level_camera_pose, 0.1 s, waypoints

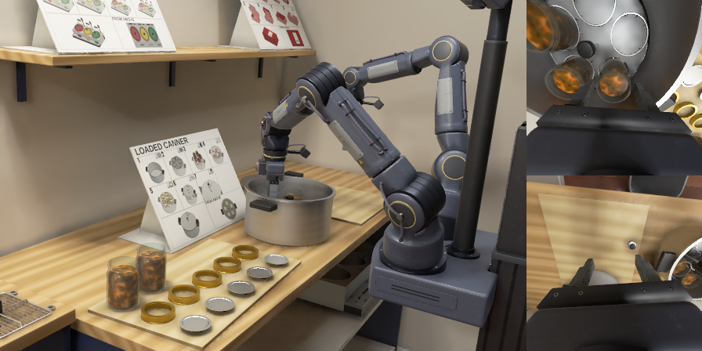R 311 382 1938, 0 100 0, -33 0 -94, 76. L 58 501 1640, 0 100 0, 6 0 -100, 74. Base. Camera 613, 2 25 97, 100 -7 0
R578595735500600500467500406076 L515625660500600500506500400074 B500500500

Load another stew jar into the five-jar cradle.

R578595734 L514617659500600500505500400074
